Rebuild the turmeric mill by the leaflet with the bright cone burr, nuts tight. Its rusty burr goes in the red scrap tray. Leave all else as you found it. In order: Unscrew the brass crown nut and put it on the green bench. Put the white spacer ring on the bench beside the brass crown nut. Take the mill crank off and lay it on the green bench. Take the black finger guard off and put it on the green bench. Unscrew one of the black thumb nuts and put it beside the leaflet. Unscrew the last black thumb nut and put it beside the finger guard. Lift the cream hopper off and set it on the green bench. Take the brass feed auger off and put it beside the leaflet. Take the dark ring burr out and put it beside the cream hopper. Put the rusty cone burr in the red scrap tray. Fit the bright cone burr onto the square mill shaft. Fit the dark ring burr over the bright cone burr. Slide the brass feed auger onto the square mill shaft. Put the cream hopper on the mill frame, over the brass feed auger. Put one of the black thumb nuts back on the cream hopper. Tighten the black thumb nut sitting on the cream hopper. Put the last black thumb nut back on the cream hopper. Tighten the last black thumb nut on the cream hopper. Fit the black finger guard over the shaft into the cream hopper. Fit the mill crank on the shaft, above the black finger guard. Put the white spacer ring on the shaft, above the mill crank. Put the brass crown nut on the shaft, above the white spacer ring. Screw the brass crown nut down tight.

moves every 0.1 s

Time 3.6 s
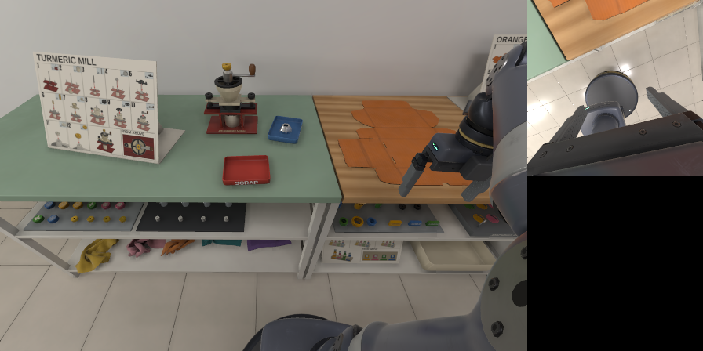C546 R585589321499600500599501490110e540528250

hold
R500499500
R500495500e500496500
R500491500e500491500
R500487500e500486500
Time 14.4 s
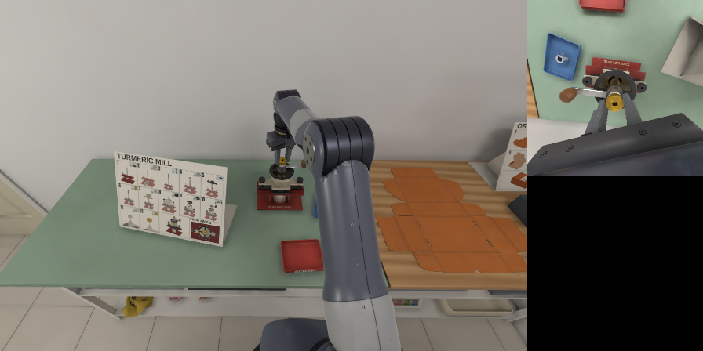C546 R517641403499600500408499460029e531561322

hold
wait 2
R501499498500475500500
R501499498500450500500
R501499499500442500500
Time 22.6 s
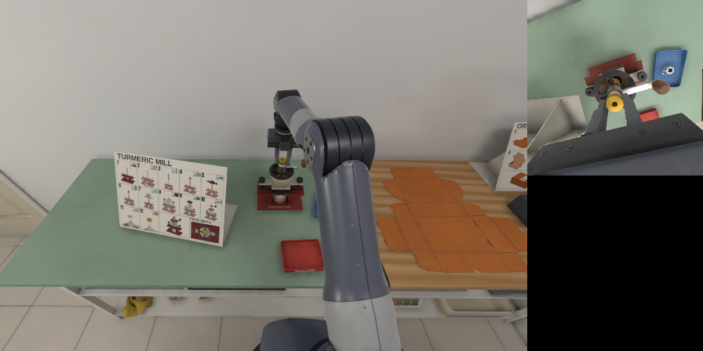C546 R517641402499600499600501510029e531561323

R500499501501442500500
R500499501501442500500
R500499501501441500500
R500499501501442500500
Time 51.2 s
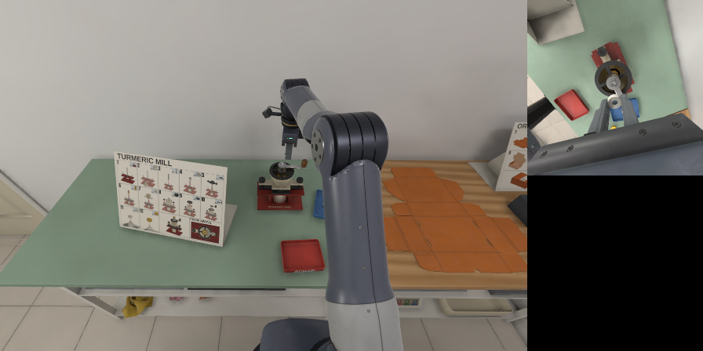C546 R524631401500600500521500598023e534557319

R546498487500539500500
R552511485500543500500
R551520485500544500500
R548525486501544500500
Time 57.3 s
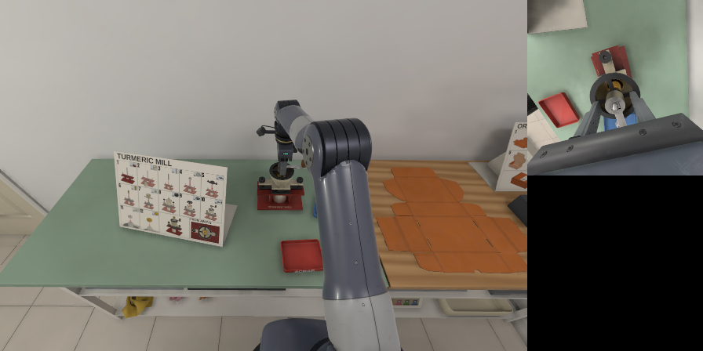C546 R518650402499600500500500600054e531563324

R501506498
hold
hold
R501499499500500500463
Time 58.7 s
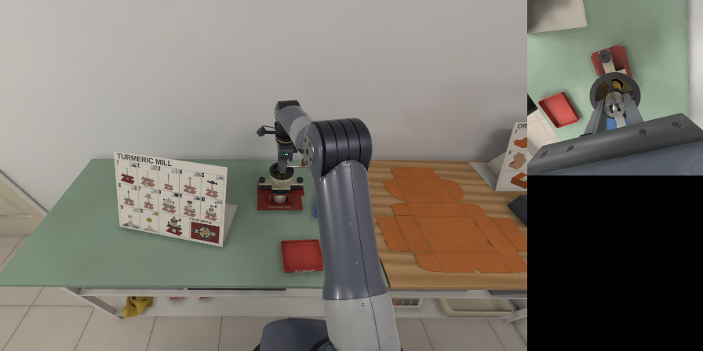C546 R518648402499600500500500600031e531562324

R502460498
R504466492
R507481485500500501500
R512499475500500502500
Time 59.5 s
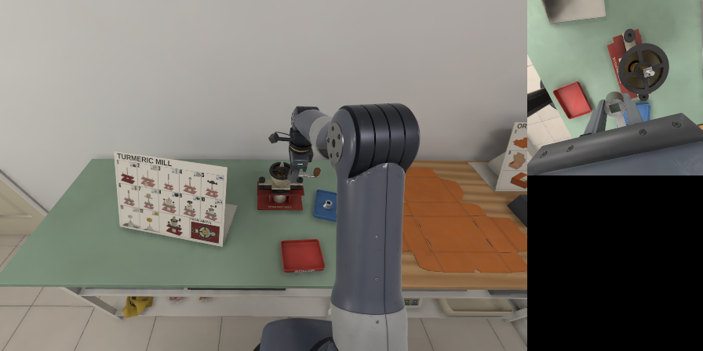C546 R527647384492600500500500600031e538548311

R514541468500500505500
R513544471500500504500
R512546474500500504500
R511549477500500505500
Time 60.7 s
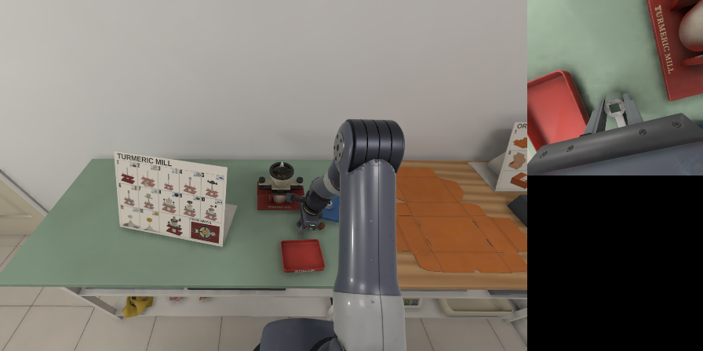C546 R535695366480598500500500600031e545564326

R500501499
hold
hold
R500501499500500501511
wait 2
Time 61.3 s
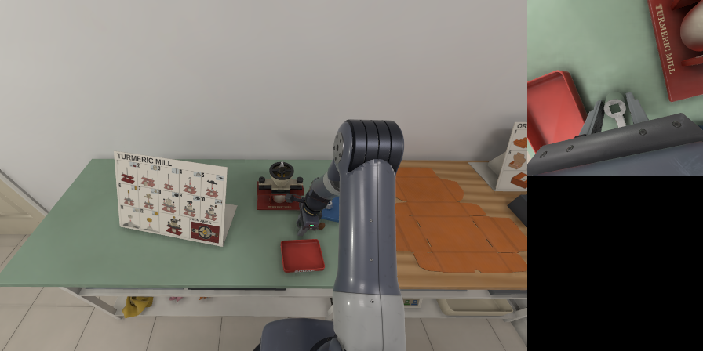C546 R535695366480598500500500600042e545564326

hold
hold
hold
R500498499
R501495499
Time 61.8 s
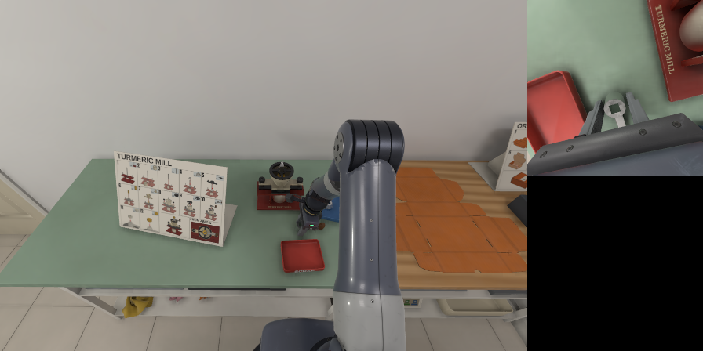C546 R535695366479598500500500600042e545564326

R504484499
R506472500500501500500
R504462506500511499500
R500457512500522497540
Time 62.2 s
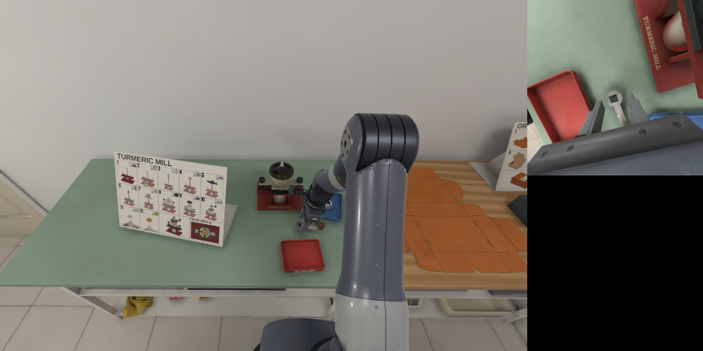C546 R536684367480598501508500600042e546557320

R495459518499528496540
R492461522499532496540
R490463524498534496540
R488464525498535497540
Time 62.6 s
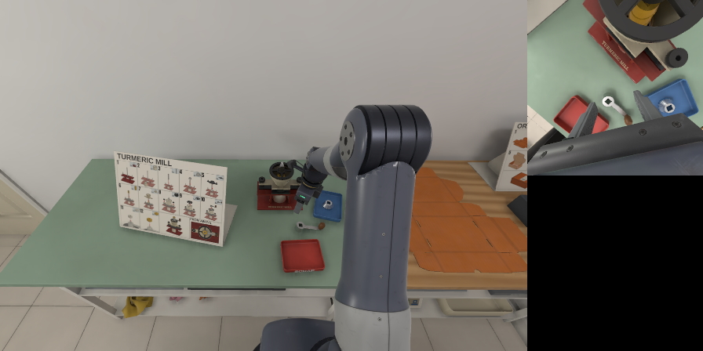C546 R533667376488599507552500585071e541550313

R487466526497536497539
R485464528496538497500
R483464529496539498500
R482464530496540498500
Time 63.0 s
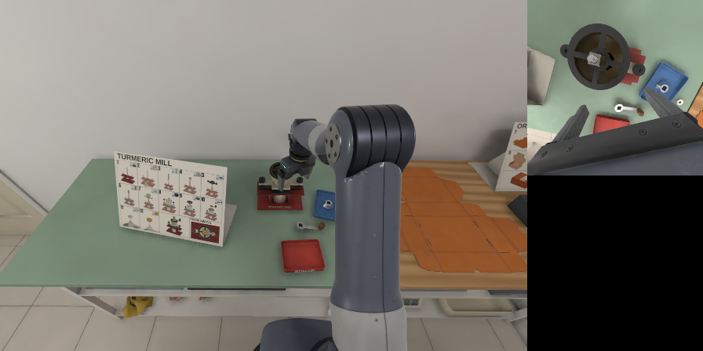C546 R526651389497600506590501544107e536550313

R482466529495537499500
R483471527496531500500
R487482520498519500500
R491491513
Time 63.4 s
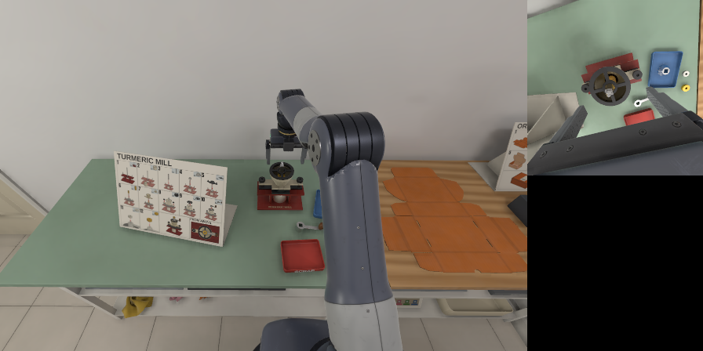C546 R519639400500600500600500501110e532558320

R497497505500501501500
R500499501
R501499499500500500500
hold
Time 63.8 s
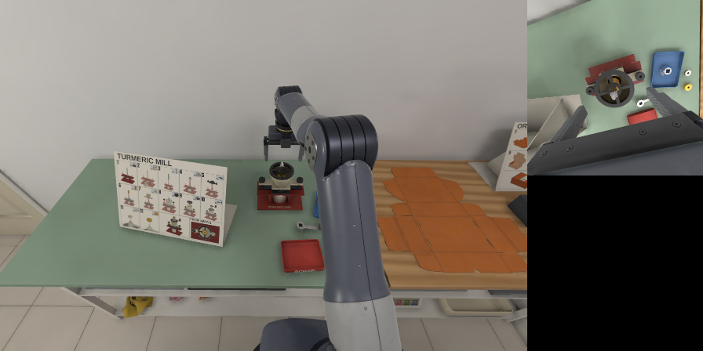C546 R518638402499600500600501500110e531559322

hold
hold
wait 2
R500506498
R499515498
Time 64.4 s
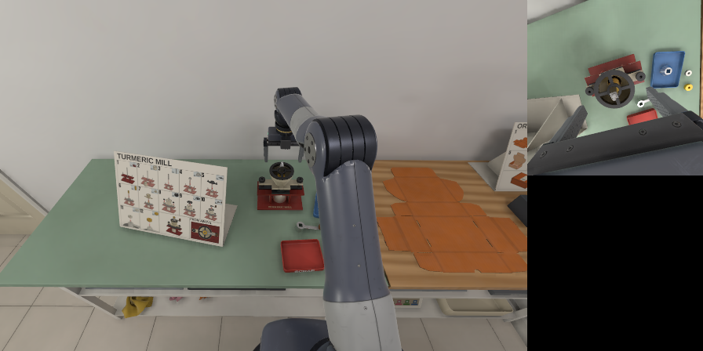C546 R518640402499600500600501500110e531560322

R499526498
R500532499
R501528498
R501517499
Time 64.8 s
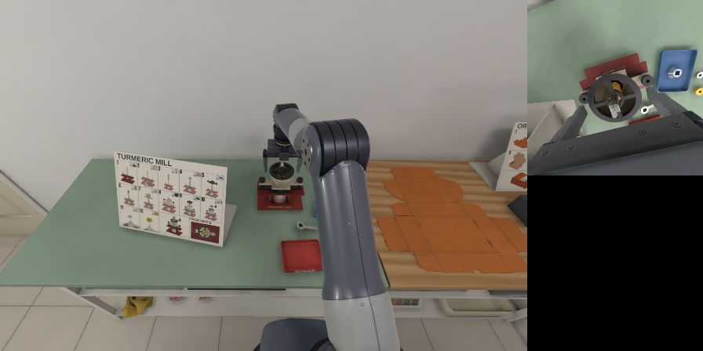C546 R517652402499600500600501500110e531563324

R501507499
R501502499
hold
R500499499500500500469
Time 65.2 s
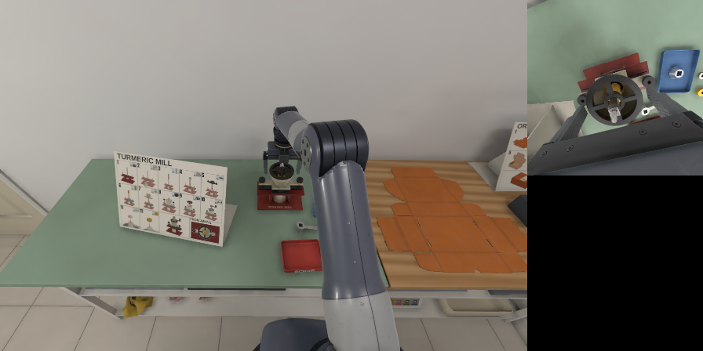C546 R517654402499600500600501500110e531564325

hold
hold
hold
hold
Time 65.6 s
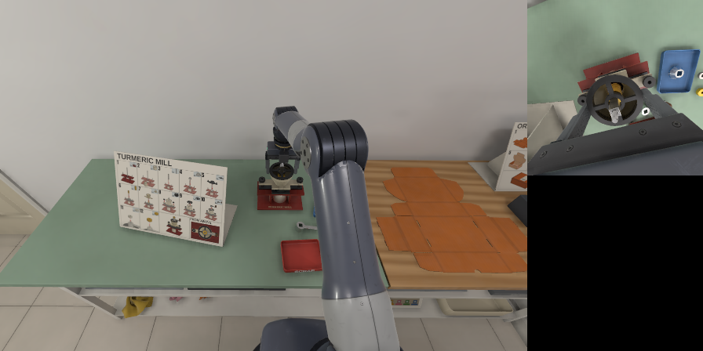C546 R517654402500600500600500500093e531564325

hold
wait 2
R501488499
R501476499
R501464499
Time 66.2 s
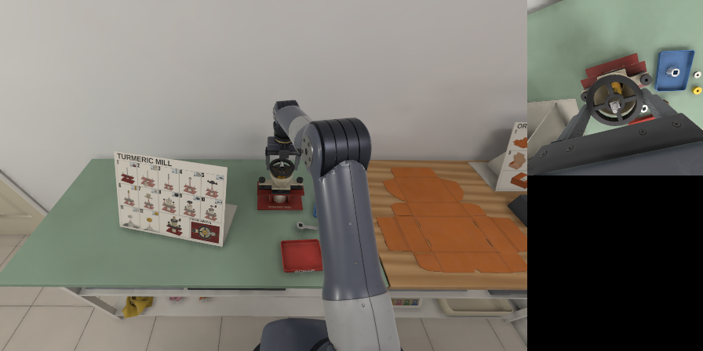C546 R517647402500600500600500500093e531562324

R503458498
R509466492
R516480484
R527495473
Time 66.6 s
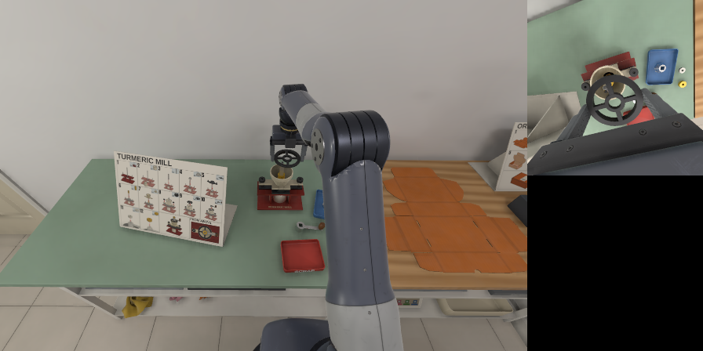C546 R522635397499600500600501500093e533556318

R535507465
R539514462
R539519462
R537522463
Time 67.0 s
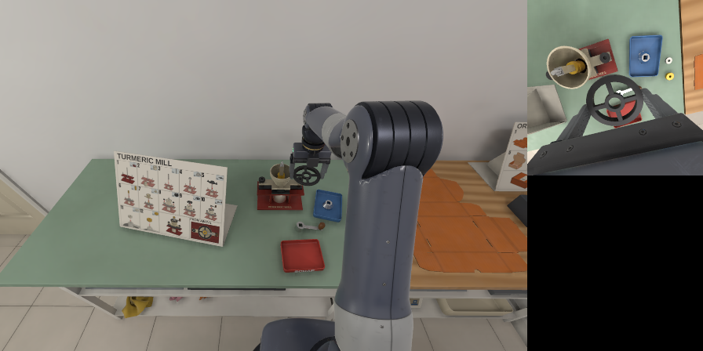C546 R539643382499600500600501500093e540546308

R537525463
R536527464
R535529466500500499500
R533531467
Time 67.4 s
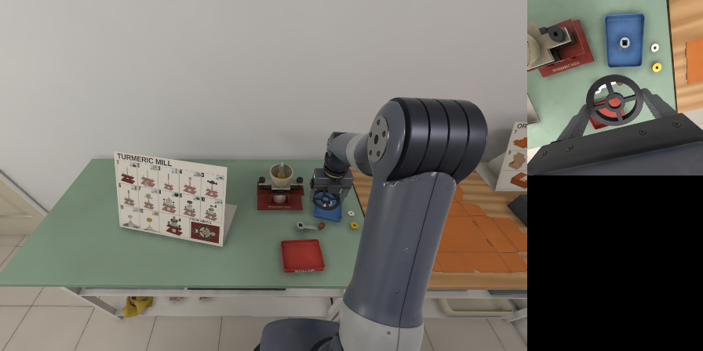C546 R554655367500600500600500500093e547543303

R532533468
R532536468
R530538470
R526541473
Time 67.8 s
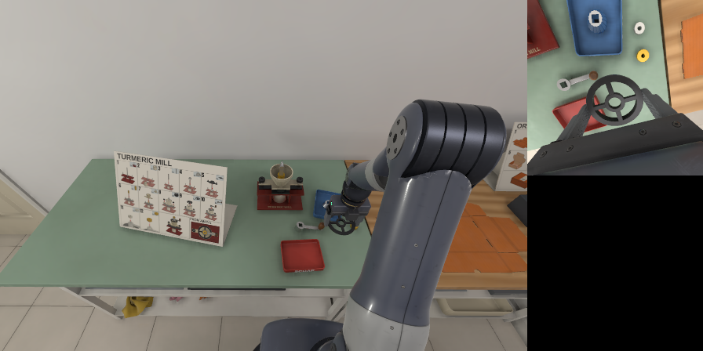C546 R568672354500600500600500499093e555545305

R523545477
R517545483
R510541490
R504532495
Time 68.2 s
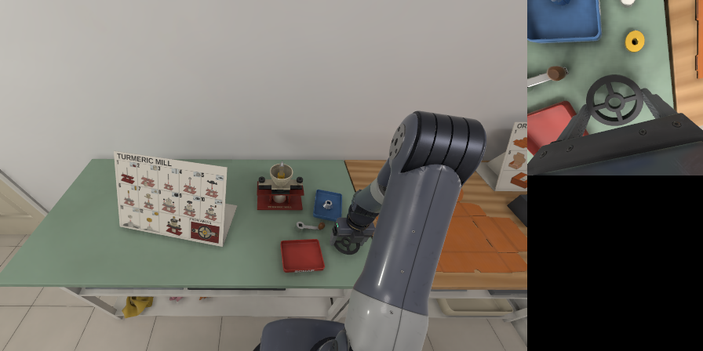C546 R574691347500600500600500499093e563554314

R501523498
R500512499
R500504499
hold
hold
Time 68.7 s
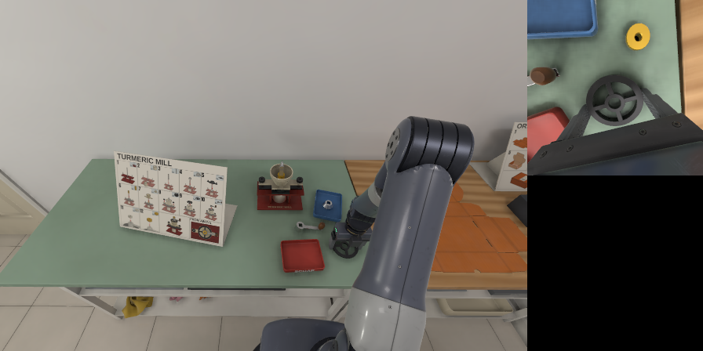C546 R574696347500600500600500499093e564559318

R500502499500500500511
hold
hold
R500500500
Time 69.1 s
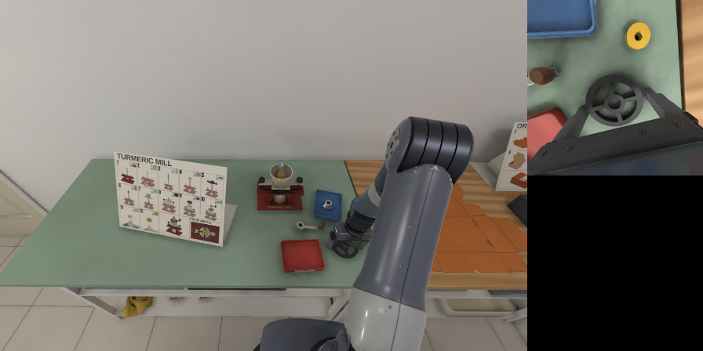C546 R574696347500600500600500499103e565559319

hold
hold
R500492500
R499482501500502499500
R495472507500514499500
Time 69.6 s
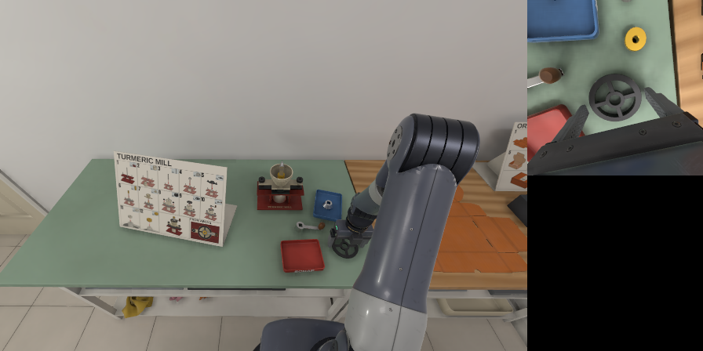C546 R574691348500600500600500495104e563556316

R490466514500528500460
R485467521501539500460
R483470525501545500460
R481473527500547501460
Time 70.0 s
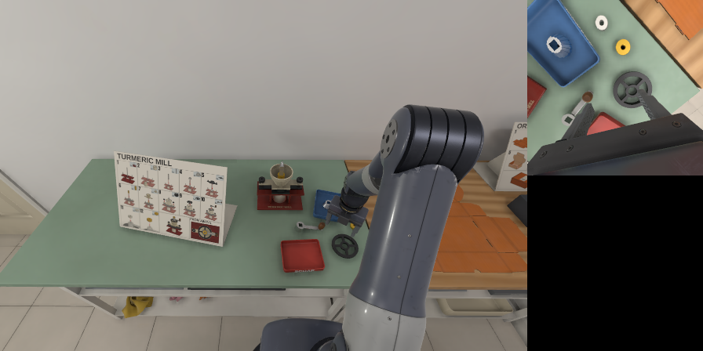C546 R567677358501600500580500439077e557550311

R481476527500547501460
R480477529500548501460
R480479529501547501500
R479479530501548500500
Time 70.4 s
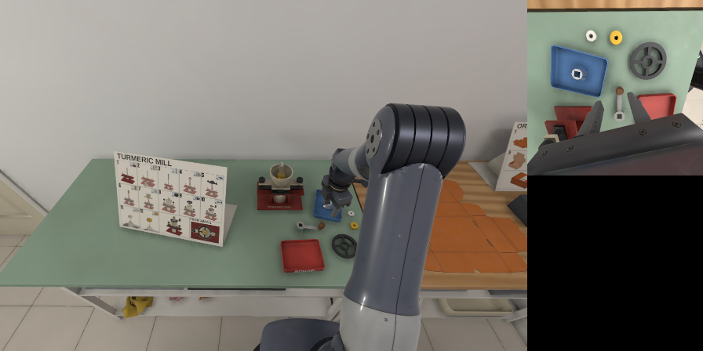C546 R558667371500600500519500402041e551549311

R479480530500548500500
R479481531500548501500
R478481531501549501500
R478481531501549500500
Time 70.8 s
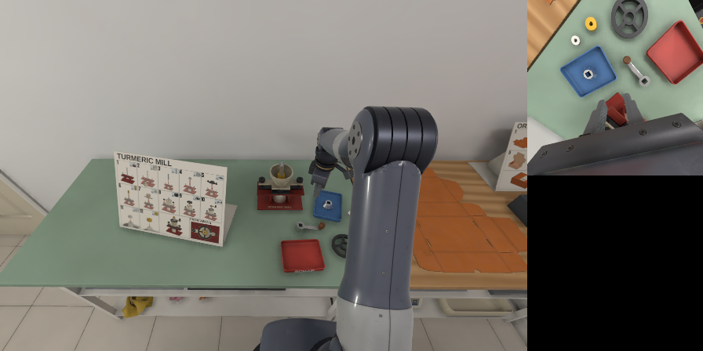C546 R548659384500600500448500415032e546552315

R478482532500549500500
R478484532500548501500
R479486530501543501500
R482490524501529500500
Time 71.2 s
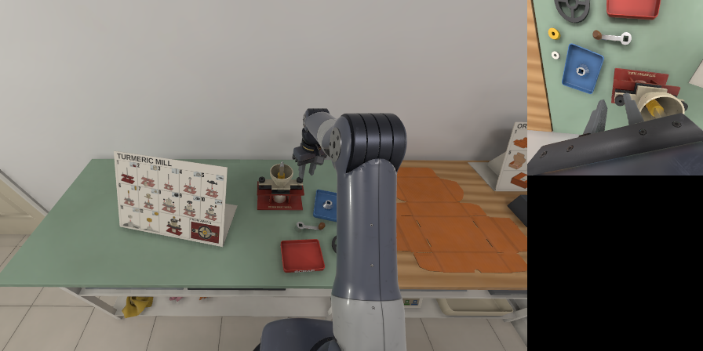C546 R539652398499600500406499465032e541558321

R488495517500513500500
R494498509
hold
hold
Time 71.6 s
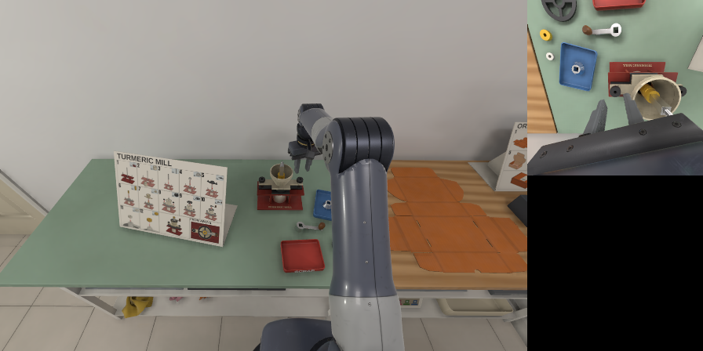C546 R536651402499600499404499471032e540562324

hold
hold
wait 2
R500505501501500500497
R500513502
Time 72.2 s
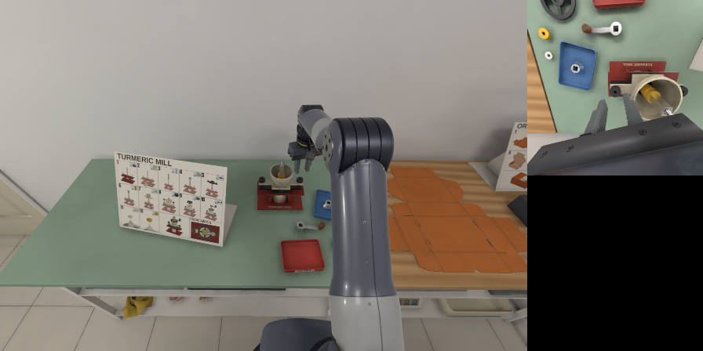C546 R536653402499600500404499471029e540562324

R500525501
R501531499
R500527499
R500516499
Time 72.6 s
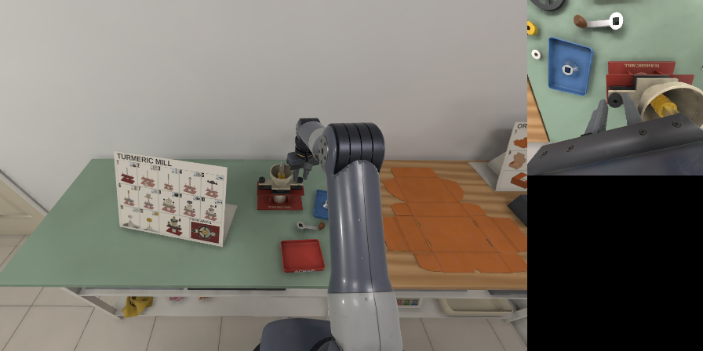C546 R536665403499600500404500471029e539567328

R500508499
hold
hold
R500499499500500500481
hold
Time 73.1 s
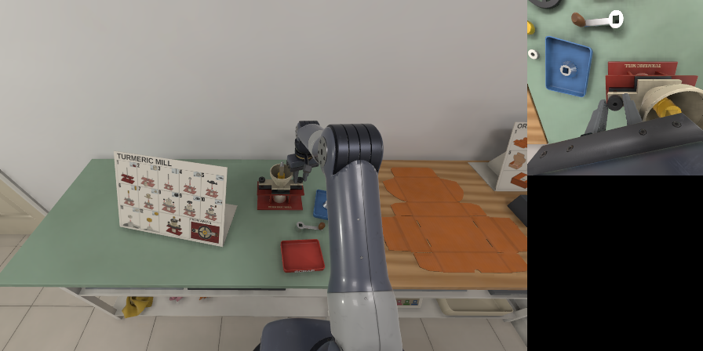C546 R536666403499600500404500471029e539568329

hold
hold
hold
hold
R501499499500476500500
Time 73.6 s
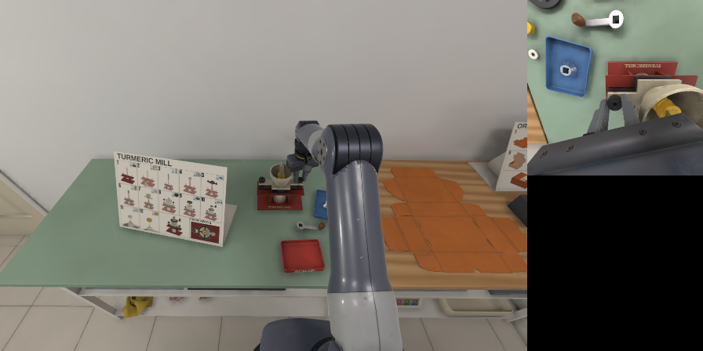C546 R536666403500600500404500471024e539568329

R501499499500451500500
R501499499500443500500
R501499499500441500500
R501499499500441500500
